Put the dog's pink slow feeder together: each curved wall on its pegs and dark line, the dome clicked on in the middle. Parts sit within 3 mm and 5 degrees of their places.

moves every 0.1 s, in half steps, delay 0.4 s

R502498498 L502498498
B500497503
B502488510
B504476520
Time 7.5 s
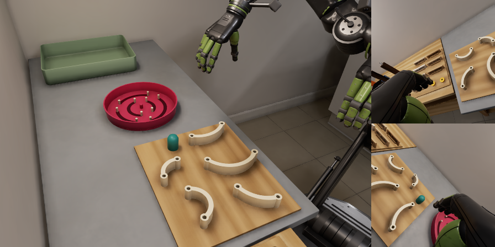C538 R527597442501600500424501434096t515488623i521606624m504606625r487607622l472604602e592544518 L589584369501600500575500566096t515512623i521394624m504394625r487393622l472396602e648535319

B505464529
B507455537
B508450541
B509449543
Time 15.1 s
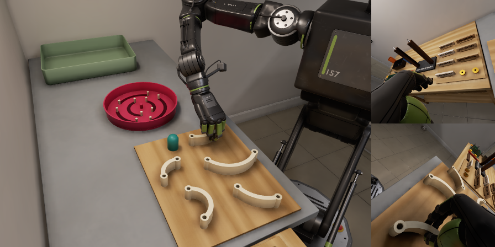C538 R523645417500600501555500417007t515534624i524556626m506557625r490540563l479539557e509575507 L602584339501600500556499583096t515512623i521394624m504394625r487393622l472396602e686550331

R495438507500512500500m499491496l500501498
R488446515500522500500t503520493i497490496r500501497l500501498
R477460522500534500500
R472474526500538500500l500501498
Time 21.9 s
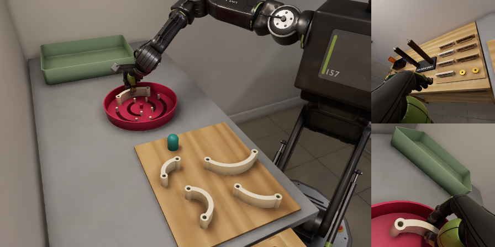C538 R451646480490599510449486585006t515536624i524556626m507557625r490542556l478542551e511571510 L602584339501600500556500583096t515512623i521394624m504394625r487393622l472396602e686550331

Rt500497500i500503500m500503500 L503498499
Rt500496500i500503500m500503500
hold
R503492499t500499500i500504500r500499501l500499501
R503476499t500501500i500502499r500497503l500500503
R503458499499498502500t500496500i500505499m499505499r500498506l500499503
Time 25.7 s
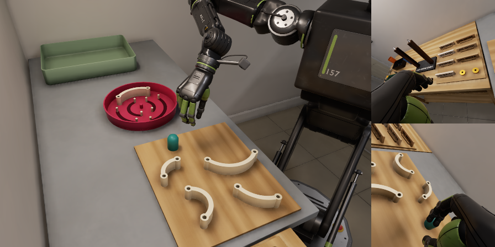C538 R512629412500600496449496414024t515528624i524566625m506566625r490540566l478539560e512567511 L602584339501600500556500583096t515512623i521394624m504394625r487393622l472396602e686550331

R545498450502462501500
R546498449502460501500
R549498447502460501500
R551500448502460501500
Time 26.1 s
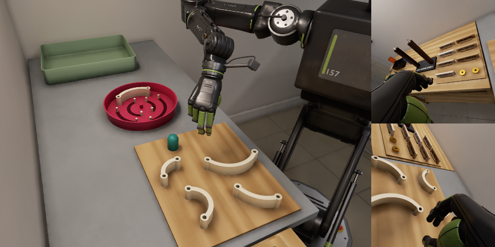C538 R522629402501600498476498403024t515528624i524566625m506566625r490540566l478539560e507580502 L602584339501600500556500583096t515512623i521394624m504394625r487393622l472396602e686550331

R551504448502462501500e489544419
R548510449502464501500
R534520465502470501500
R517528483500480500500
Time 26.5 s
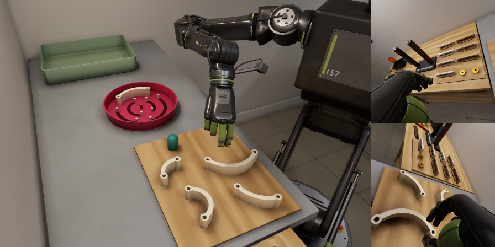C538 R531629392501600499502499400024t515528624i524566625m506566625r490540566l478539560e503594487 L602584339501600500556499583096t515512623i521394624m504394625r487393622l472396602e686550331

R506520496
R502506501500498500500
hold
hold
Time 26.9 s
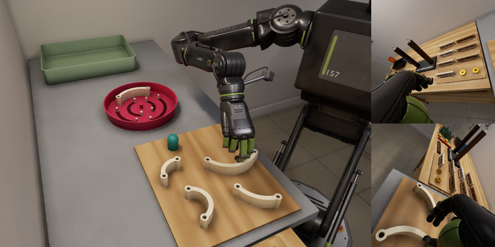C538 R538634384501600501525500403024t515528624i524566625m506566625r490540566l479539560e502601475 L602584339501600500556499583096t515512623i521394624m504394625r487393622l472396602e686550331

R502518501498500499500
R502536501
R501542503
R501536503t500505500i500495500m500496500
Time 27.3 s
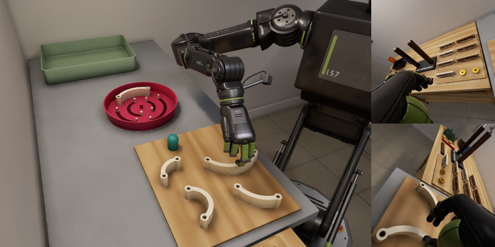C538 R538634384500600501525501403024t515528624i524566625m506566625r490540566l479539560e502601475 L602584339501600500556500583096t515512623i521394624m504394625r487393622l472396602e686550331

R501526503
R502514501i500495500m500496500
R502504501t500504500i500495500m500496500
Rt500504500i500495500m500496500
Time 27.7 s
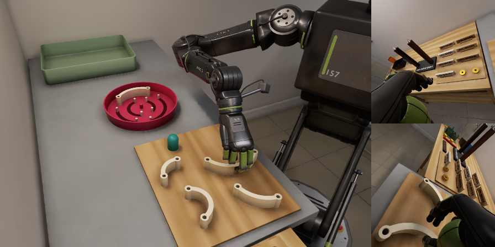C538 R538643384501600500525500403022t515528624i524565625m506565625r490540566l479539560e503604477 L602584339501600500556499583096t515512623i521394624m504394625r487393622l472396602e686550331

Rt500504500i500494500m500496500
R502498501t500499500i500499500m500496500
Rm500495500
Rt500504499i499497499m500500499
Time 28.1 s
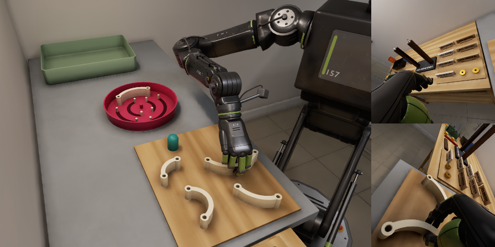C538 R538645384501600500525500403010t515534625i524558626m506559625r490540566l479539560e504604478 L602584339501600500556499583096t515512623i521394624m504394625r487393622l472396602e686550331

Rt501510498i499494499m500499499r500501499l500500499
Rt501515496i499493498m500497498r500500497l501500497
Rt501515495i499492497m500495498
Ri498491497m500494498r500500497l501501497
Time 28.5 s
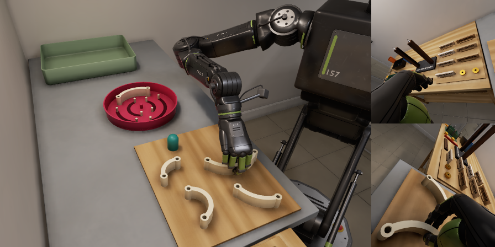C538 R538645384501600500525500403009t515532625i524557626m506557625r490540566l479539560e504604478 L602584339501600500556499583096t515512623i521394624m504394625r487393622l472396602e686550331

Rr500500497l501501497
R501498503t502514496m499494497
Rr499500497l500500498
hold
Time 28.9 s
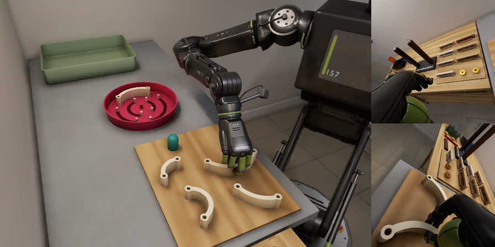C538 R538645384501600500525500403007t514535624i524556626m507558625r491540562l479539557e504604478 L602584339501600500556499583096t515512623i521394624m504394625r487393622l472396602e686550331

Rm500495498r500501497l500500498
hold
R502490501t503520493i498489496m500492497l500501498
R502472501t504521492m499492496r499501499
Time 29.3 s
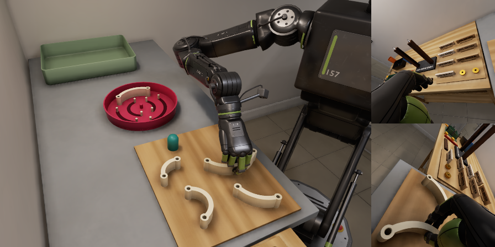C538 R538645384501600500525500403007t514535625i524556626m506557625r490540559l479540554e504604478 L602584339501600500556499583096t515512623i521394624m504394625r487393622l472396602e686550331

R497446508500496500500i498488495m499491496
R491424518500490500500r499501499l500501499
R475426540500482500500
R457452565502472501500
R442478583502466501500
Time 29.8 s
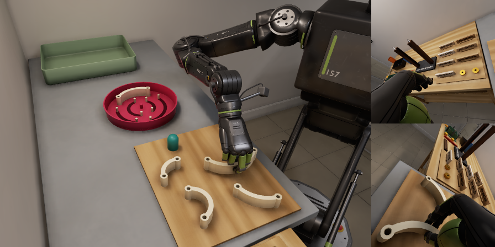C538 R538641384501600500525500403006t515535624i524556626m506557625r490541557l478541552e503602477 L602584339501600500556499583096t515512623i521394624m504394625r487393622l472396602e686550331

R439492588500462500500
R439498587500460500500
R442500583500460500500
R445498582500460500500
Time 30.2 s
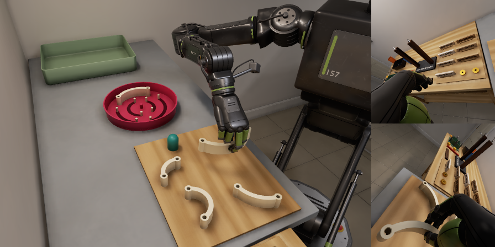C538 R531629394500600501541500409006t515535624i525555626m506557625r490542556l478542551e503590491 L603584339501600500556499583096t515512623i521394624m504394625r487393622l472396602e686550331

R445498582500460500500
R445498582500460500500
R446500580502462501500
R443500582502460501500
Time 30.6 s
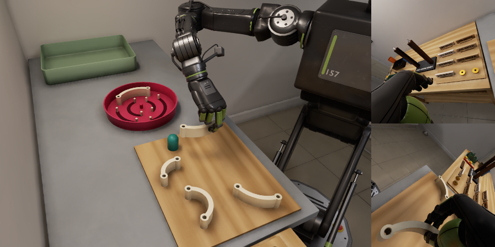C538 R517629413501600500565500424006t515535624i525555626m506557625r490542556l478542551e508577505 L602584339501600500556499583096t515512623i521394624m504394625r487393622l472396602e686550331

R445500582502460501500
R442500585502460501500
R441500587502460501500
R442506585502462501500
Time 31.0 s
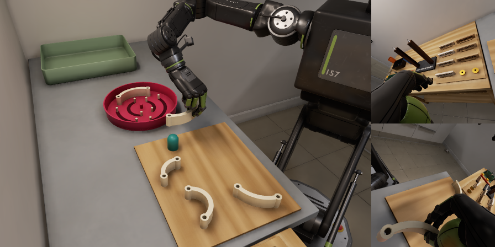C538 R505629430501600500583499445006t515535624i525555626m506557625r490542556l478542551e511571509 L602584339501600500556499583096t515512623i521394624m504394625r487393622l472396602e686550331

R446514580502466501500t504521492i496487495m500492496r500501500
R459524560502472501500
R480532531504482501500
R497528508504490501500
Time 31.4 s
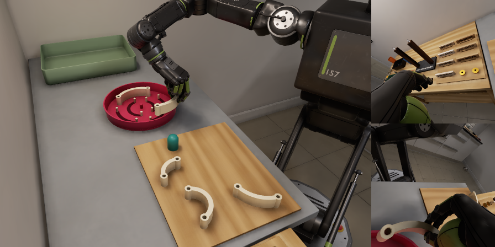C538 R492629449501600499596498471006t515535624i525555626m506557625r490542556l478542551e511569510 L602584339501600500556499583096t515512623i521394624m504394625r487393622l472396602e686550331

R503514499
hold
R502498501
hold
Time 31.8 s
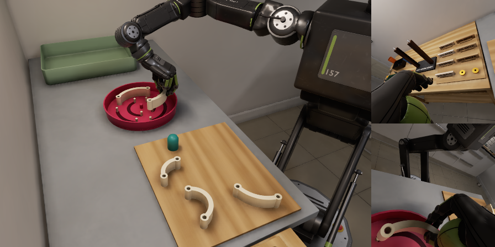C538 R484635459502600500599498488006t515535624i524556626m506557625r490543556l478542551e510572508 L602584339501600500556500583096t515512623i521394624m504394625r487393622l472396602e686550331

R502502501
R501514498503504499500
R501520498503506499500
R501518498
R502510501
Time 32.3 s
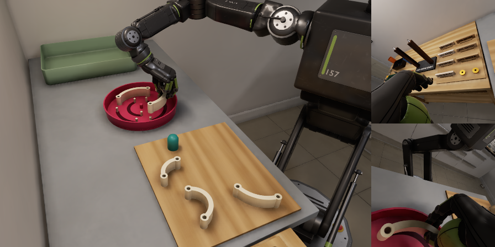C538 R484636459501600500599499489006t515535624i524556626m506557625r490543556l478542551e510572508 L602584339501600500556499583096t515512623i521394624m504394625r487393622l472396602e686550331

R502508501
R502508501501500498500
R500510500500500494500
R498512499498500487500
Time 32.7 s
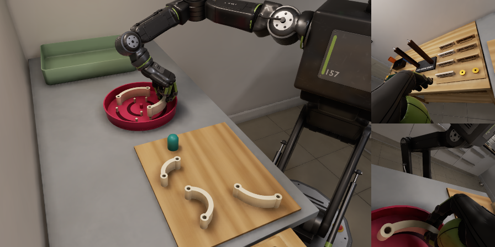C538 R484640459502600502599498486006t515535624i524556626m506557625r490543556l478542551e509574507 L602584339501600500556499583096t515512623i521394624m504394625r487393622l472396602e686550331

R498514499497500480500
R498514499497500478500
R497512501497500480500
R500506500499500485500
